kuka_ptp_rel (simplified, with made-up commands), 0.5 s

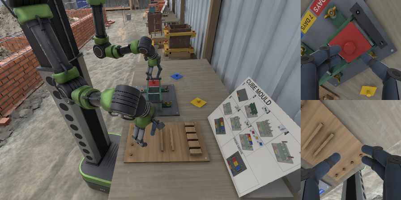R joints 24 7 105 42 -105 105, 493 -323 1014, 0 0 -100, -42 -91 0, 39, tips 0 -29 145, 12 28 147, -12 28 146. L joints -14 -15 123 -34 -92 -114, 387 201 982, -1 -6 -100, 54 84 -5, 37, tips 0 28 145, 12 -27 146, -12 -27 146. Torso joints 772. Base. Camera 637 -702 1500, -25 76 -60, 96 27 -6

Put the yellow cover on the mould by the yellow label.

R: PTP_REL {A1 0.02, A2 -0.04, A3 0.06, A4 0.01, A5 -0.02, A6 0.00}
R: GRIP(39.2)
L: PTP_REL {A1 1.88, A2 14.03, A3 -18.04, A4 5.39, A5 12.74, A6 -13.17}
L: GRIP(38.0)
